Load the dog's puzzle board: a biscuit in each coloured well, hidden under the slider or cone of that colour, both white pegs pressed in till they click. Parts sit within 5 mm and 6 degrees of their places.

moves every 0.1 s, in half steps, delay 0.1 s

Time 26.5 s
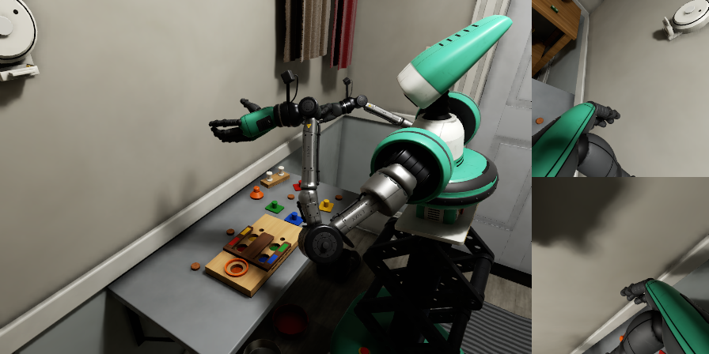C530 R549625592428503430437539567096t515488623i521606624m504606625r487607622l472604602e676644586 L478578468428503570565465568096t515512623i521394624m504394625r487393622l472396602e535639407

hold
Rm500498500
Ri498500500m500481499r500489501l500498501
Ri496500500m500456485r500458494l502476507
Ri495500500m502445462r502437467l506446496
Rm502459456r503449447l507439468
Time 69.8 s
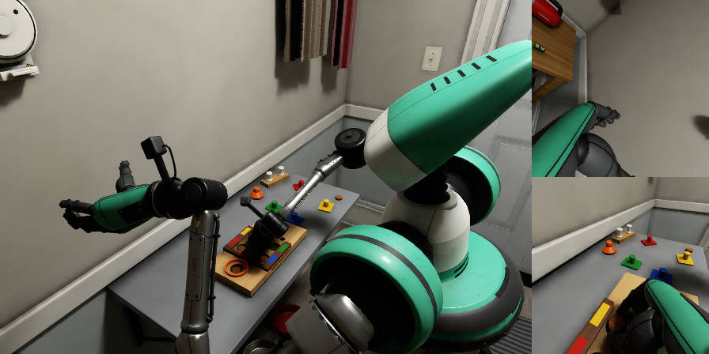C530 R491682466450584523541499591016t516526625i515568626m507545563r490543556l478542551e566609477 L428578374433503575569465563096t515512623i521394624m504394625r487393622l472396602e482639309

Rt499496500i500501500m500500506r500500505l500499503
R501496501t499496500i500501500m500500506r500499503l501499505
R508482506500502500500t499495500i500502500m500500505r500500502l501499504
R519466515500506500500t500498500m500499503
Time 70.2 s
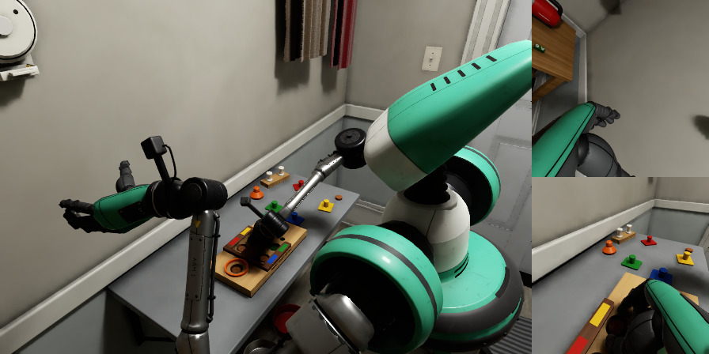C530 R491682466450584523541499591022t515521625i515572626m507544570r490541561l478540555e566609477 L428578374433503575569465563096t515512623i521394624m504394625r487393622l472396602e482639309

R544466533500514500500t500501500m500500502r500500502l500500502
R566476551500520500500r500500502
R579488563500524500500l500500501
R585494566499524499500m500500501r500500502
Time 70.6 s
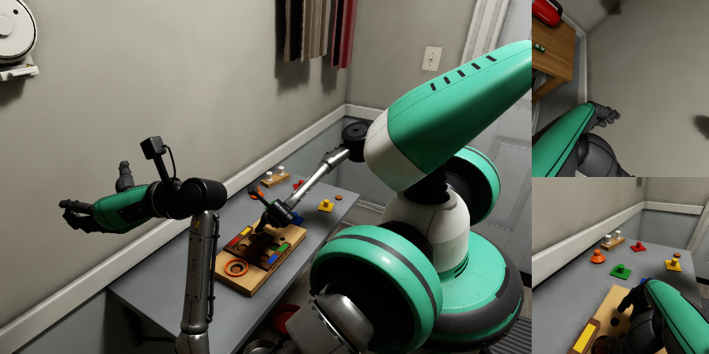C530 R500675473452584527549499587024t515520625i515574626m507543573r490541564l479539559e573606482 L428578374434503575569465563096t515512623i521394624m504394625r487393622l472396602e482639309

R585498566499524499500
R583498565500524497500
R583500565500526497500
R583500565499526499500
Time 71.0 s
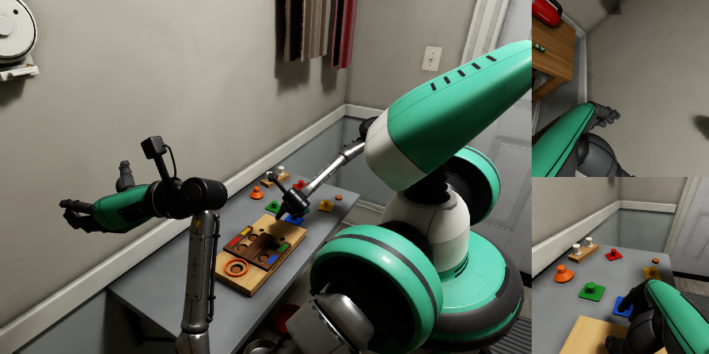C530 R518675487458584534563500578023t515520625i515574626m507543574r490541565l479539559e588605490 L428578374434503575569465563096t515512623i521394624m504394625r487393622l472396602e482639309

R582500566500524500500
R583500568500524500500
R583500568499524499500e575492508
R582500566499524499500e571492503
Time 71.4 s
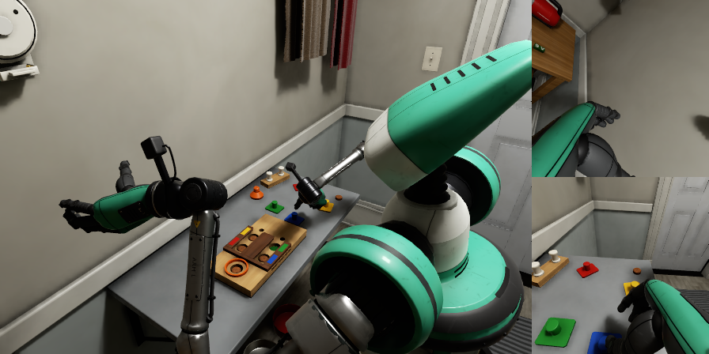C530 R536675502465585541576500565023t515520625i515574626m507543574r490541566l479539559e605604493 L428578374434503575569465563096t515512623i521394624m504394625r487393622l472396602e482639309

R582500566500526497500
R583500565500526497500
R583506565499526499500
R580514565500524500500
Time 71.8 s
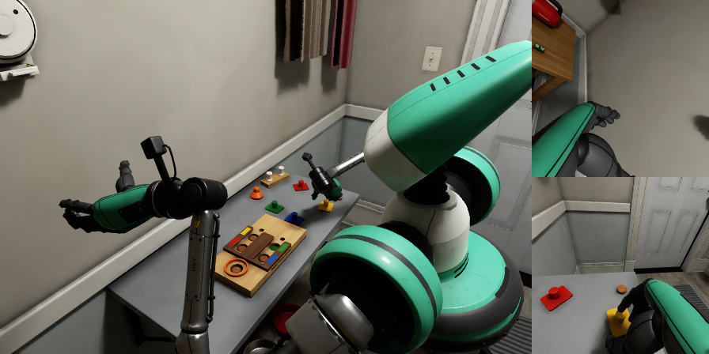C530 R554675516474585545586499550023t515520625i515574626m507543574r490541566l479539559e620604493 L428578374434503575569465563096t515512623i521394624m504394625r487393622l472396602e482639309

R574526560500524500500
R565534554500524497500
R549536539500518497500
R530530524500512500500
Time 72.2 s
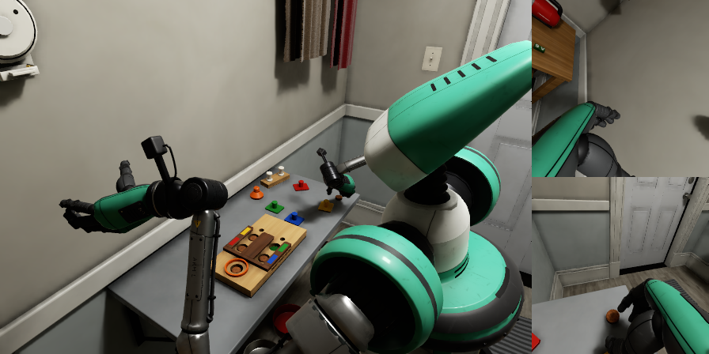C530 R570680529483586549594499534023t515520625i515574626m507543574r490541566l479539559e630606492 L429578374434503575569465563096t515512623i521394624m504394625r487393622l472396602e482639309

R515516511
hold
hold
hold
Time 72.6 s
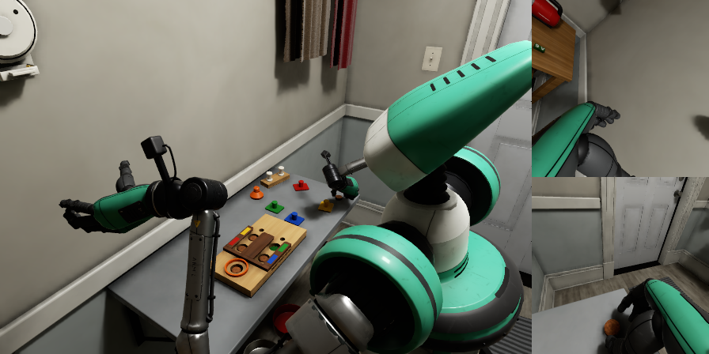C530 R574684532486586549596499529023t515520625i515574626m507543574r490541566l479539559e631607491 L428578374434503575569465563096t515512623i521394624m504394625r487393622l472396602e482639309

hold
R499500501
R498504504
R500506506
R498508507
R497510506
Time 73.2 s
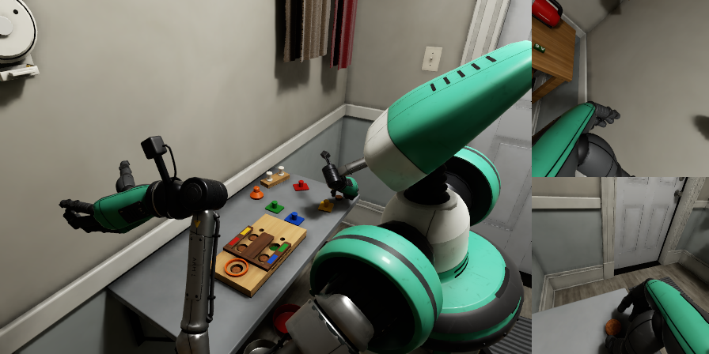C530 R574685533486586550596499529023t515520625i515574626m507543574r490541566l479539559e630607492 L428578374433503575569465563096t515512623i521394624m504394625r487393622l472396602e482639309

R498510504
R500510503
R500510500
R500510500
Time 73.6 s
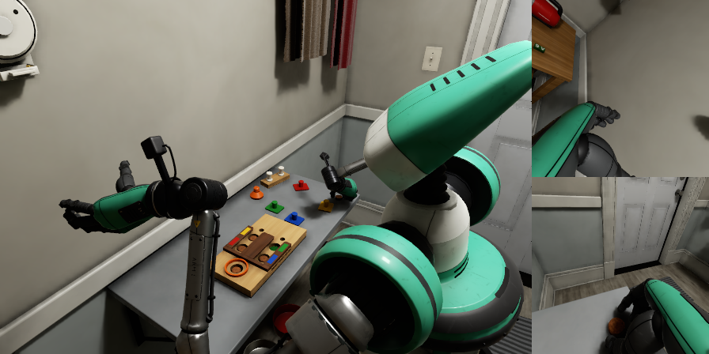C530 R574687534486586550596499529023t515520625i515574626m507543574r490541566l479539559e629608492 L428578374433503575569465563096t515512623i521394624m504394625r487393622l472396602e482639309

R500508500e489496502
R500510500
R500508500
R500498500
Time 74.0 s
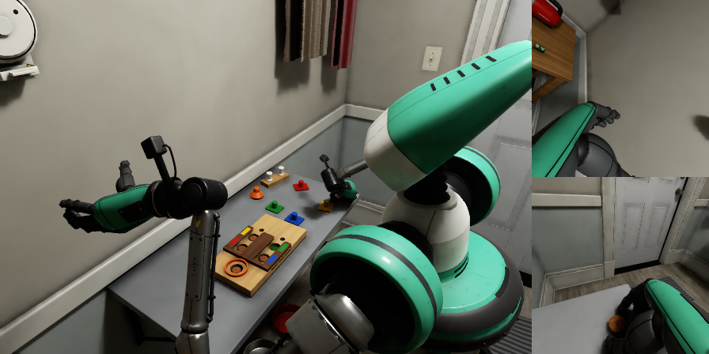C530 R573689534486586550596499529023t515521624i515574626m507543574r490541566l479539559e627608492 L428578374433503575569465563096t515512623i521394624m504394625r487393622l472396602e482639309

R501498501i500499500
hold
hold
hold
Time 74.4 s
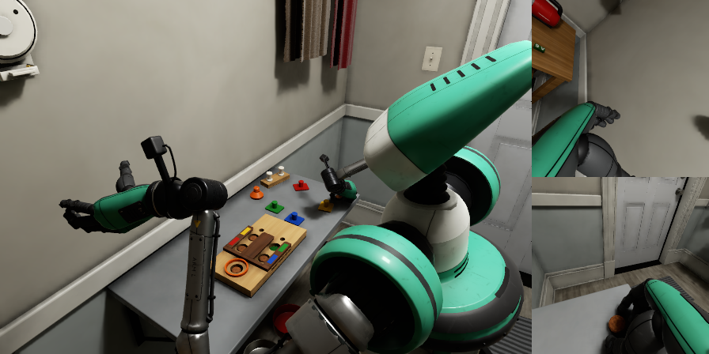C530 R574689534486586550596499529023t515520625i515573626m507543574r490541566l479539559e627608492 L428578374434503575569465563096t515512623i521394624m504394625r487393622l472396602e482639309

hold
Rt500502500i500497500
Rt500505500i500494500
Rt500505500i500494500
Rt500505500i500494500
Rt500505500i500494500
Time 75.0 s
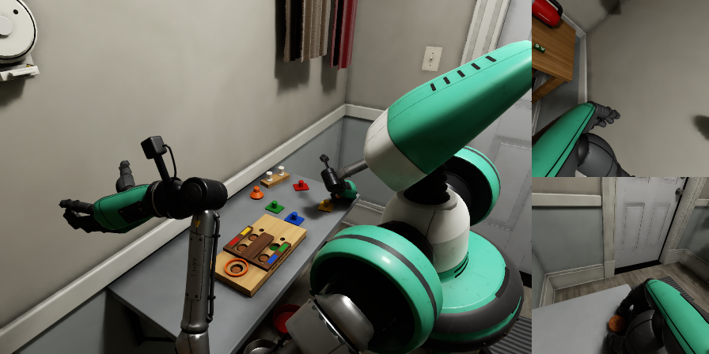C530 R574689534486586550596499529016t515525625i515568626m507543574r490541566l479539559e627608492 L428578374433503575569465563096t515512623i521394624m504394625r487393622l472396602e482639309

Rt500505500i500493500
Rt500503499i500495499
Rt500508498i501492497m500500498r500500498l500500498
Rt501511497i502489496m500500497r500500497
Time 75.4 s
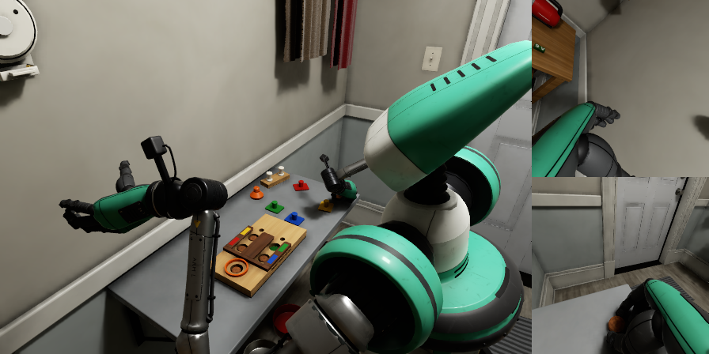C530 R574689534486586550596499529013t515526625i515565626m507543574r490541565l479539559e627608492 L428578374433503575569465563096t515512623i521394624m504394625r487393622l472396602e482639309

R500488500m500500497l501500497
R501474499t501513497i502489497m500500497r500500497
R501466499m500500497r500500497l501501498
R500464500t501513497m500500497l500500498
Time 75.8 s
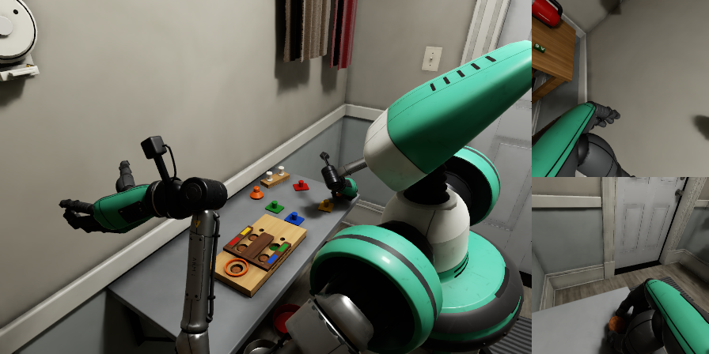C530 R574686534486586550596499529012t515527624i516564625m507543570r491541562l479539556e628607492 L428578374433503575569465563096t515512623i521394624m504394625r487393622l472396602e482639309

R500476500i501488497m500500497r499500497l500500498
R500490500m500500497l500500498
R500498500m500500497r500501497l500501498
hold
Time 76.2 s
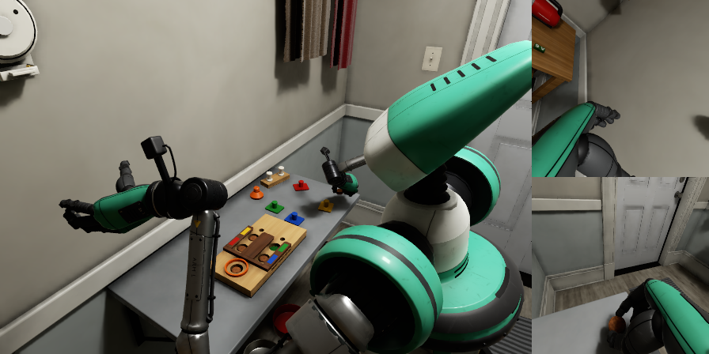C530 R574682534486586549596499529012t515527625i515564626m507544567r490541559l479540554e630606492 L428578374433503575569465563096t515512623i521394624m504394625r487393622l472396602e482639309

R499498499m500500497r500501498l500501498
R489494485500496500500
R476488471500490500500
R460480450500484500500m500501499r500501499l500501499
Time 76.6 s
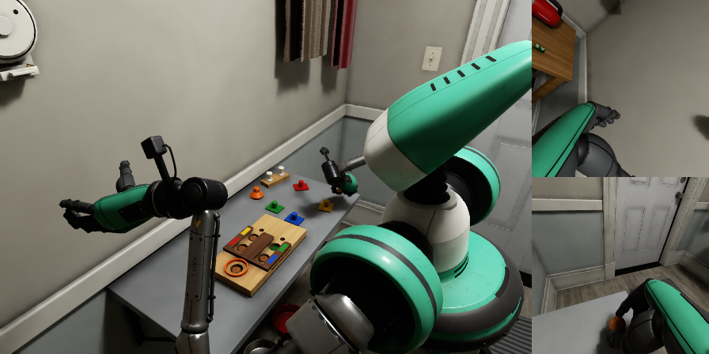C530 R572681532485586549595499531012t515527625i515564626m507544563r490542557l478541552e630606492 L429578374433503575569465563096t515512623i521394624m504394625r487393622l472396602e482639309

R448476434500480500500
R440476425500476500500
R437478422500476500500e459486508
R436484420500476500500
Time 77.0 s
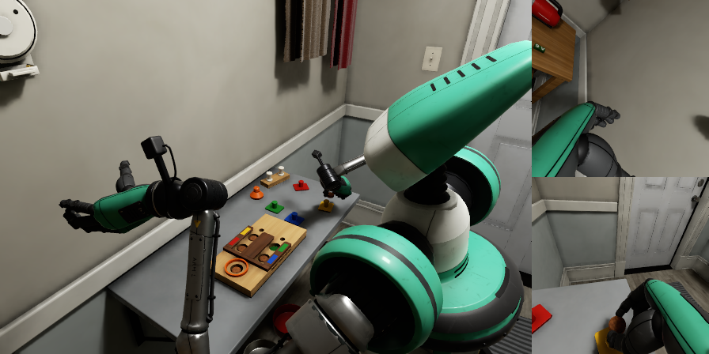C530 R560676518477586546589499545012t515527625i515564626m507545563r490542556l478542551e626605492 L428578374433503575569465563096t515512623i521394624m504394625r487393622l472396602e482639309

R436488420500474500500
R434492419500474500500
R434494419500474500500
R434498419500474500500
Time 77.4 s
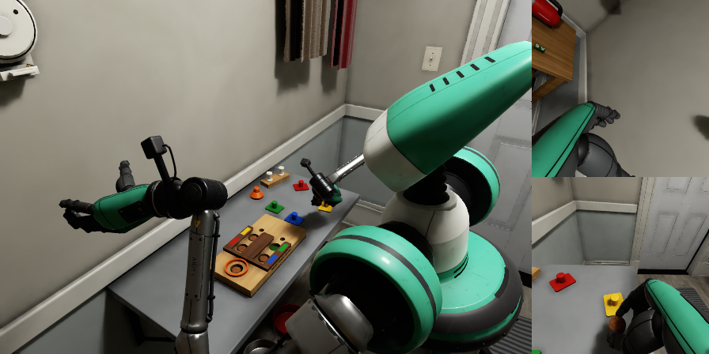C530 R548674503470586542581499559012t515527625i515564626m507545563r490542556l478542551e614603494 L428578374433503575569465563096t515512623i521394624m504394625r487393622l472396602e481639309

R434500419500474500500
R433502420499476501500e421498488
R433500420499476501500e415480480
R436502420499474499500e415480475
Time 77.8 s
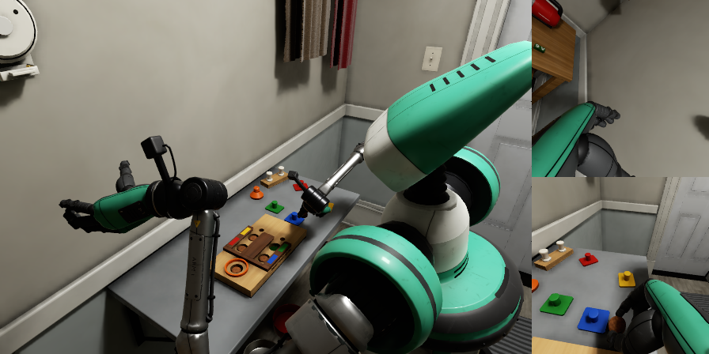C530 R532674483462586535567499574012t515527625i515564626m507545563r490542556l478542551e598604492 L428578374433503575569465563096t515512623i521394624m504394625r487393622l472396602e481639309

R436504420499474499500e419492471
R434508422499474501500e422496465
R434510422499474501500e421486458
R441514429500478500500e430492458
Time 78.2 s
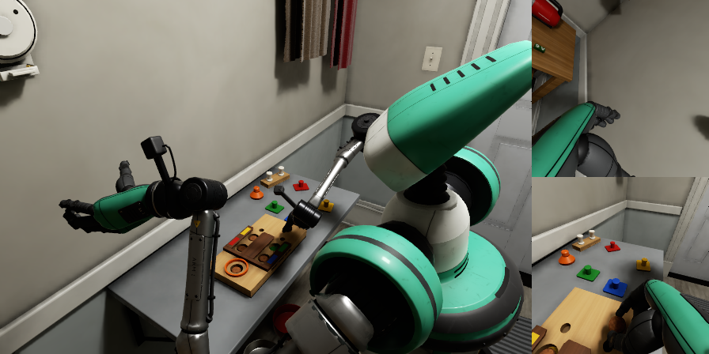C530 R518675466456586527552499586012t515527625i515564626m507545563r490542556l478542551e580601486 L428578374433503575569465563096t515512623i521394624m504394625r487393622l472396602e482639309

R449518438500480500500
R468524459499486501500
R488528484
R499520499
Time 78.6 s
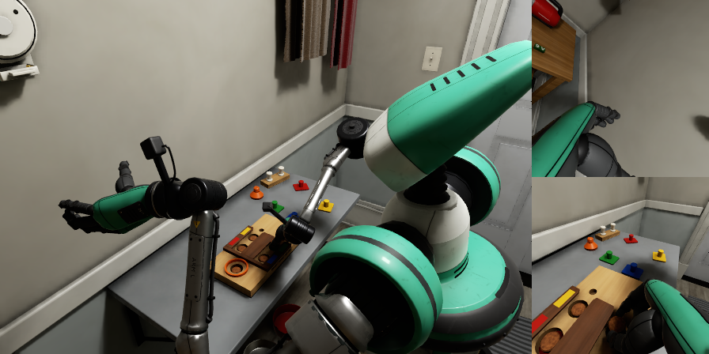C530 R508680454453586522541499591012t515527625i515564626m507545563r490542556l478542551e567602478 L428578374433503575569465563096t515512623i521394624m504394625r487393622l472396602e482639309

hold
hold
hold
Rt500508498i501493498
Rt500501500i500499500
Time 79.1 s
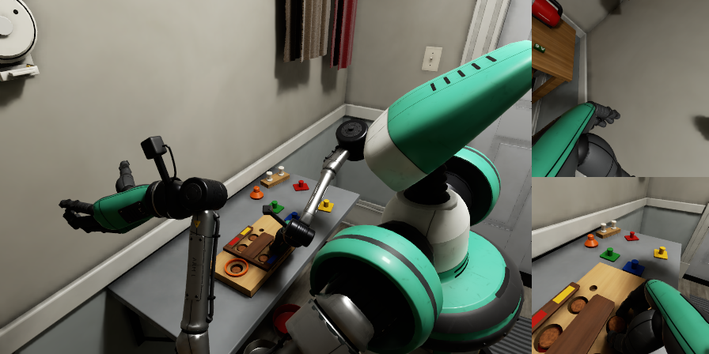C530 R508681454453586521541500591012t515527625i515564626m507545563r490542556l478542551e567603478 L428578374433503575569465563096t515512623i521394624m504394625r487393622l472396602e482639309

Rt500499500i500501500
Rt500498500i500501500
Rt500498500i500502500
hold
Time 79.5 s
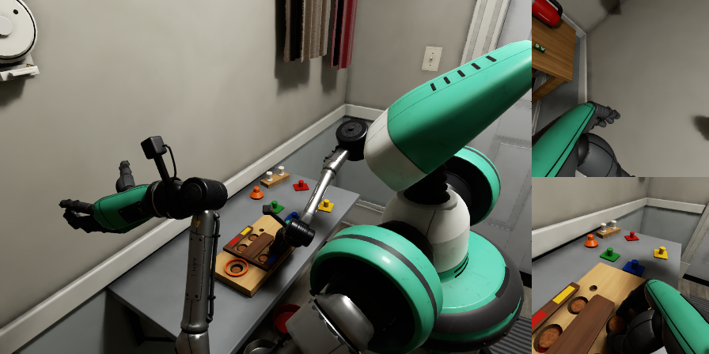C530 R508681455453586521541500591016t515524625i515566626m507545563r490542556l478542551e567603478 L428578374433503575569465563096t515512623i521394624m504394625r487393622l472396602e482639309

hold
Rt500501500i500501500m500499505r500498503l500499501
Rt500499500i500504500m500499506r500498506l501498505
Rr500499505l500498504
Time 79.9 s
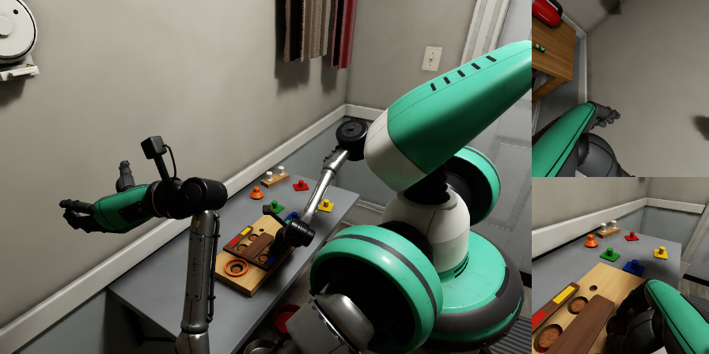C530 R508681455453586521541500591017t515524625i515568626m507544565r490541557l478541551e567603478 L428578374433503575569465563096t515512623i521394624m504394625r487393622l472396602e482639309

Rm499500503r500500503l500500504
Rm499500502r500500502l500499504
Rm500500502r500500502l501499504
Rm500500502r500500502
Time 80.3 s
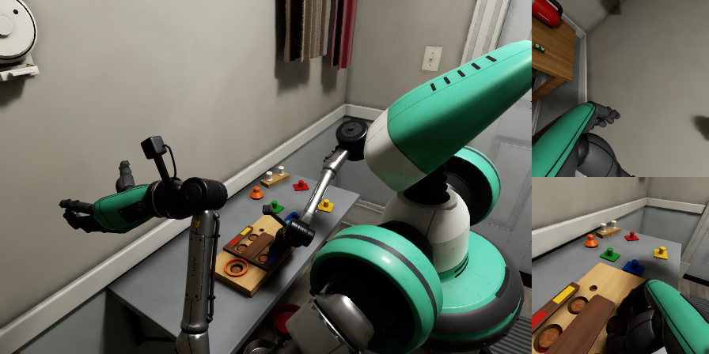C530 R508681455453586521541500591019t515523625i515571626m506543569r490540562l478539557e567603478 L428578374433503575569465563096t515512623i521394624m504394625r487393622l472396602e482639309

Rm500500502r500500502
Rm500500502r500500502
R500494503t500499500m500500502r500500502
R498478513m500500502
R497466532m500500502
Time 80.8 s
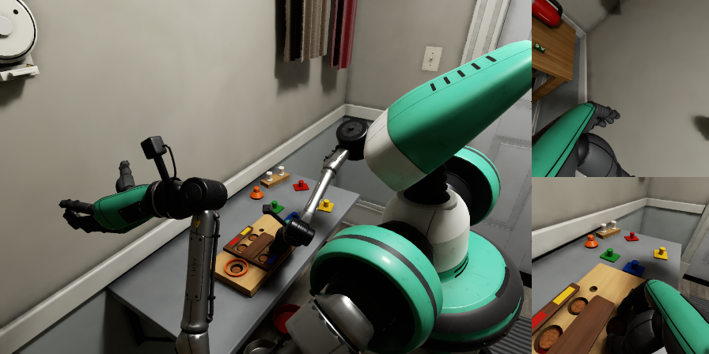C530 R508681455453586521541500591020t515523625i515571626m506543572r490540565l479539559e567603478 L428578374433503575569465563096t515512623i521394624m504394625r487393622l472396602e482639309

R491468565501500501500
R487478590
R487484601
R487490604500500503500
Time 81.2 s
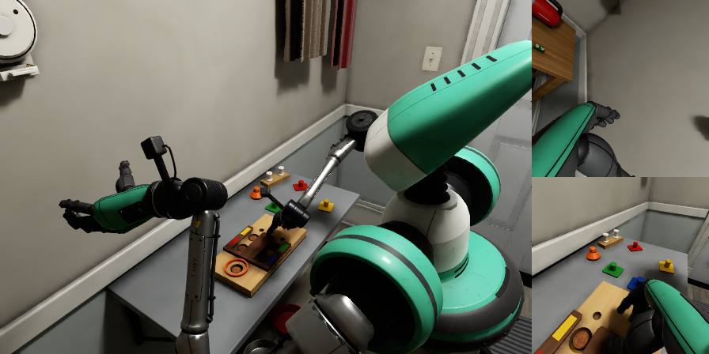C530 R506675470453585522541499591020t515522625i515571626m507543574r490540566l479539559e574598483 L428578374434503575569465563096t515512623i521394624m504394625r487393622l472396602e482639309

R485492605
R487494604501498501500
R487496604503498503500
R485500605
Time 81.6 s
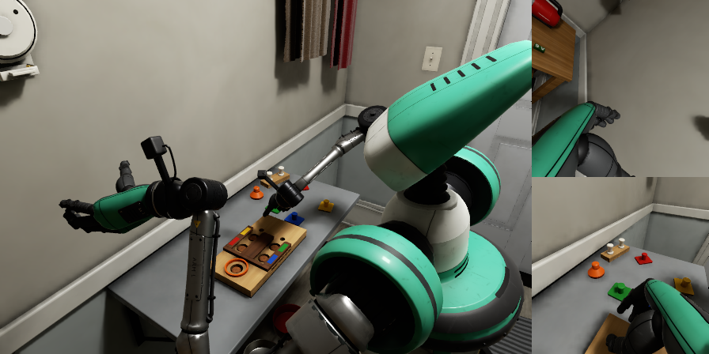C530 R503673492451585522540499592020t515522625i515571626m507543574r490540566l479539559e584596487 L428578374434503575569465563096t515512623i521394624m504394625r487393622l472396602e482639309

R485502605
R487502604501500501500
R487504604501500504500
R485508603e501512501
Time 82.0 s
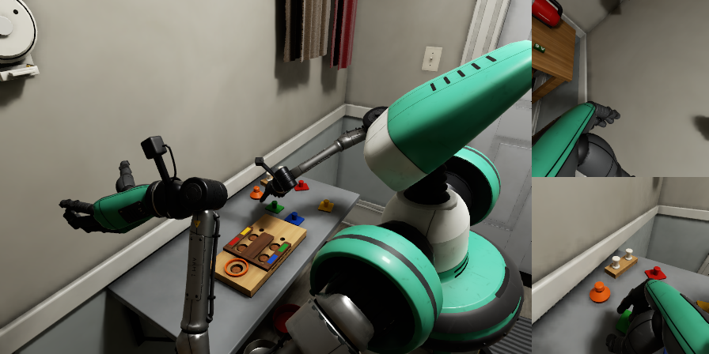C530 R500674515450584522540499592020t515522625i515571626m507543574r490540566l479539559e589597489 L428578374434503575569465563096t515512623i521394624m504394625r487393622l472396602e482639309

R485510597e490514498
R487510584501498501500e489512497
R493508563
R495506539501500501500
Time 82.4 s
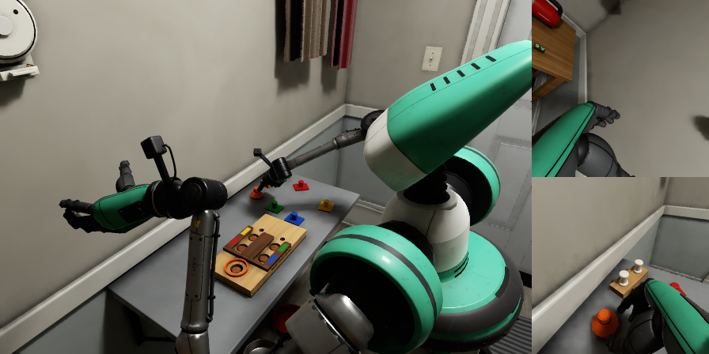C530 R497676534449583522539499592020t515522625i515571626m507543574r490540566l479539559e588600489 L428578374433503575569465563096t515512623i521394624m504394625r487393622l472396602e482639309

R496502517
hold
hold
hold
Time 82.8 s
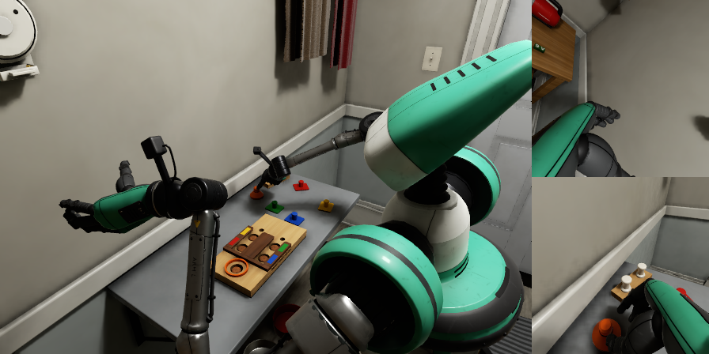C530 R496676538449583522539499592020t515522625i515571626m507543574r490540566l479539559e587601489 L428578374433503575569465563096t515512623i521394624m504394625r487393622l472396602e482639309

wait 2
R499502501
R488514505
R478526509
R478532509
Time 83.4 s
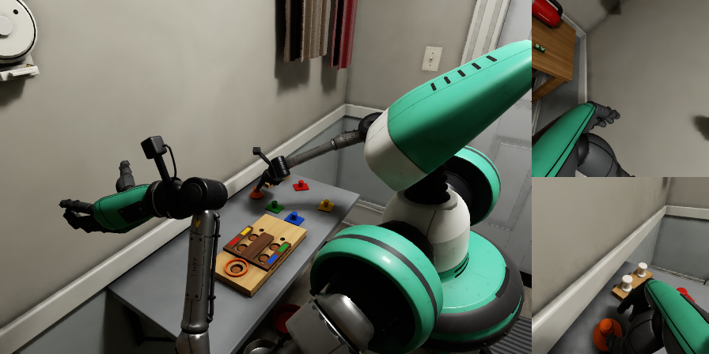C530 R495677538449583523539499592020t515522625i515571626m507543574r490540566l479539559e585602489 L429578374433503575569465563096t515512623i521394624m504394625r487393622l472396602e482639309

R484528506
R491516502
hold
R500498500
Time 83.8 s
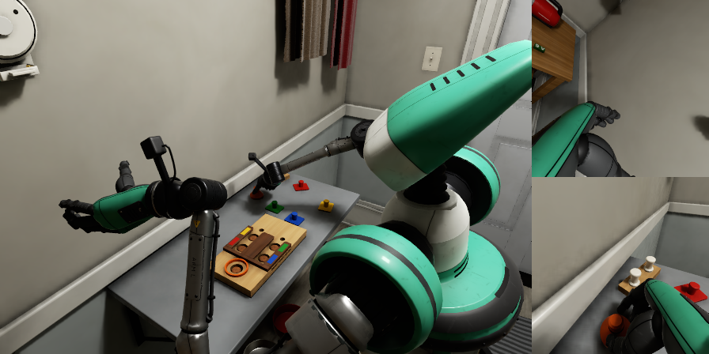C530 R492683540449583522539499592020t515522625i515571626m507543574r490540566l479539559e581607486 L428578374433503575569465563096t515512623i521394624m504394625r487393622l472396602e482639309

Rt500504500i500494500
Rt500506500i500492500
Ri500492499
Rt500506499i501492499
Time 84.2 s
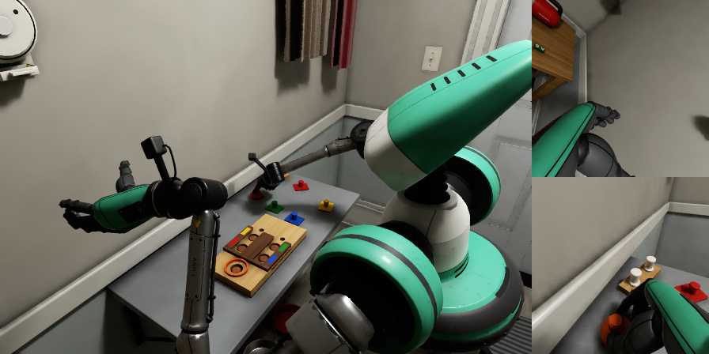C530 R492683540449583523539499592015t515525625i515567626m507543574r490540566l479539559e581607486 L428578374433503575569465563096t515512623i521394624m504394625r487393622l472396602e482639309

Rt500503500i500496500
Rt501505499i501494499
Rt501509498i501490497m500500498r500500498l500501498
Rt501513496i502487495m500500497r500500497l501500497
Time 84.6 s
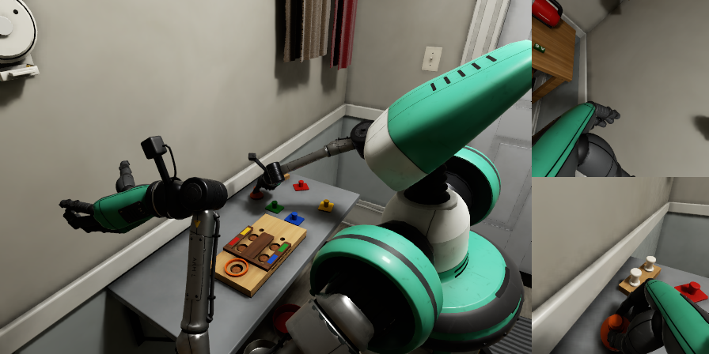C530 R492683540449583523539499592011t515527625i515563626m507543574r490540566l479539559e581607486 L428578374433503575569465563096t515512623i521394624m504394625r487393622l472396602e482639309

R500498500i502488496m500500497l501500497
R501486499t501514496i502487496m500500497r500500497l501500498
R501472499t501513497m500500497r500500497l500500498
R500464500m500500497l500500498
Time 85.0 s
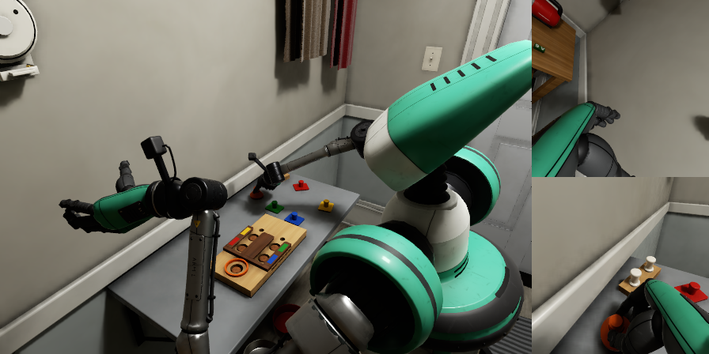C530 R492682540449583523539499592009t515528624i515562625m507543571r491540562l479539556e581606487 L428578374433503575569465563096t515512623i521394624m504394625r487393622l472396602e482639309

R500466500m500500497r499500497l500500498
R500476500
Rm500500497r500501497l500501498
hold
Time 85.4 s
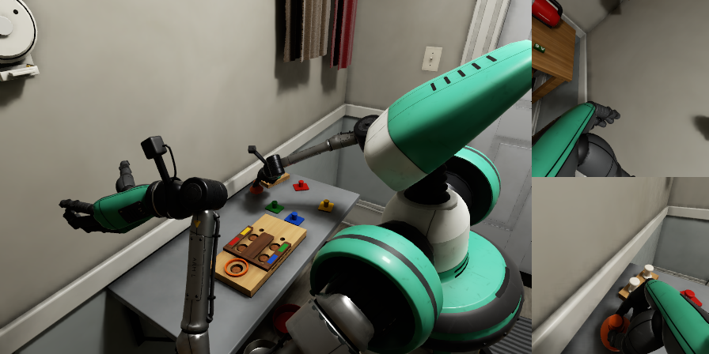C530 R492676540449583523539499592010t515528625i515562626m507543567r490540559l479539554e583603487 L428578374433503575569465563096t515512623i521394624m504394625r487393622l472396602e482639309

Rm500500497r500501498l500501498
R500498497
R500490479500498500500
R496482457500494500500m500501499r500502499l500501499
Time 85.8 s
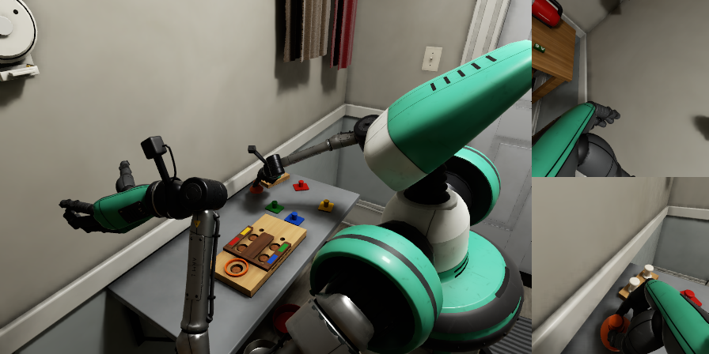C530 R492676539449583523539499592010t515528625i515562626m507543564r490541557l478541551e583603487 L428578374434503575569465563096t515512623i521394624m504394625r487393622l472396602e482639309

R493476433500490500500
R493472415500488500500
R490472403500486500500
R489476399500486500500
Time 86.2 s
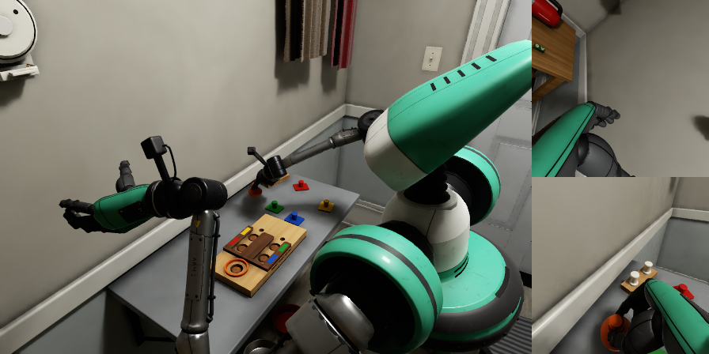C530 R490671526447583519534499594010t515528625i515562626m507544563r490543556l478542551e585599488 L428578374433503575569465563096t515512623i521394624m504394625r487393622l472396602e482639309

R488480397500486500500e495474494
R488484395500486500500
R488490395499486499500
R489494396499486499500
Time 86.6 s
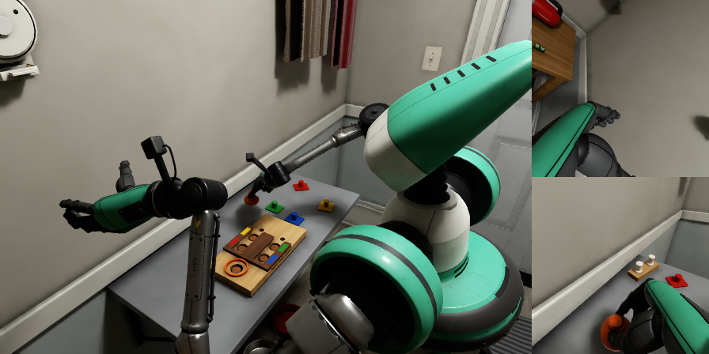C530 R488667504445582514524499597010t515528625i515562626m507544563r490543556l478542551e585594487 L428578374433503575569465563096t515512623i521394624m504394625r487393622l472396602e482639309

R489498396500484500500
R488500395499484501500
R488500395499486501500
R489500396499486499500
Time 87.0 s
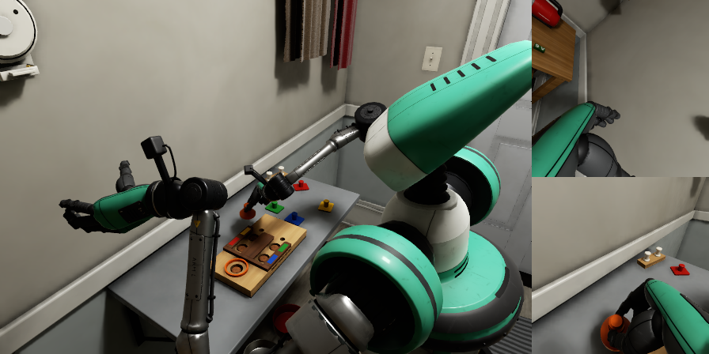C530 R486666482444582508513499599010t515528625i515562626m507544563r490543556l478542551e580593485 L428578374433503575569465563096t515512623i521394624m504394625r487393622l472396602e482639309

R489502396499486499500
R489504396500486500500e452500468
R488506397500486500500e452498465
R488506397500486500500
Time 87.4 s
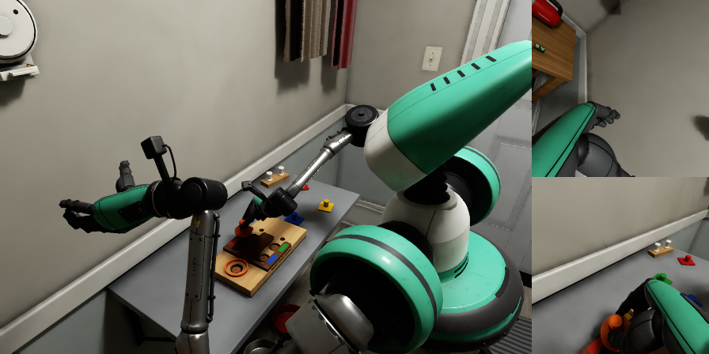C530 R483667459444583502503500600010t515528625i515562626m507544563r490543556l478542551e571593479 L428578374433503575569465563096t515512623i521394624m504394625r487393622l472396602e482639309

R488508397500486500500
R490512403500486500500
R492520426499488501500
R495528453
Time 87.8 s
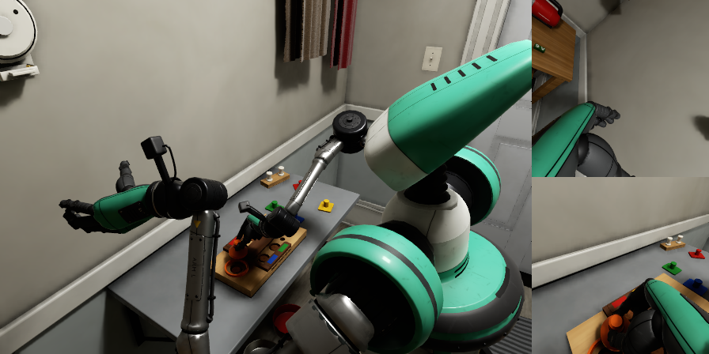C530 R481669438444583497493499600010t515528625i515562626m507544563r490543556l478542551e560595471 L428578374433503575569465563096t515512623i521394624m504394625r487393622l472396602e482639309

R498532477
R500528494500498500500
R500518500
hold
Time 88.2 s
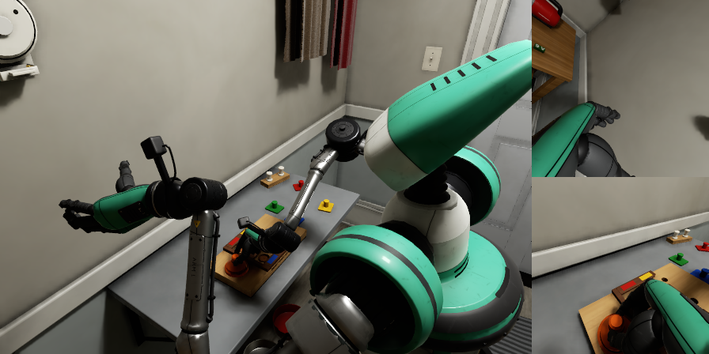C530 R480675431444582494490500599010t515528625i515562626m507544563r490543556l478542551e557599467 L428578374433503575569465563096t515512623i521394624m504394625r487393622l472396602e482639309

hold
hold
Rt501507499i501494499
Rt500501500i500499500
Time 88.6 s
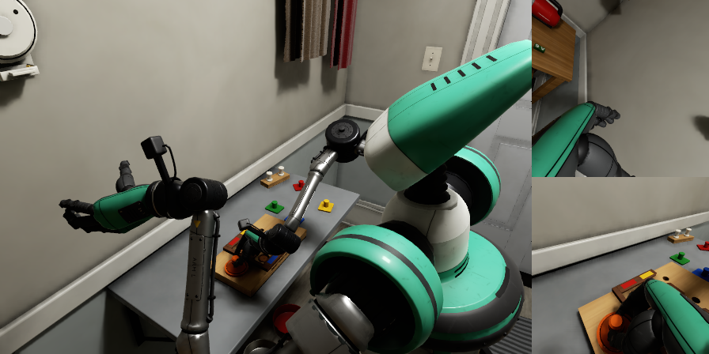C530 R480676431444582494490500599010t515528624i515562626m507544563r490543556l478542551e556599467 L428578374433503575569465563096t515512623i521394624m504394625r487393622l472396602e482639309

Rt500499500i500501500
Rt500498500i500501500
Rt500498500i500502500
Rt500497500i500502500
Rt500496499i500506499m500500503r500499504l500499503
Rt500498499m500499504
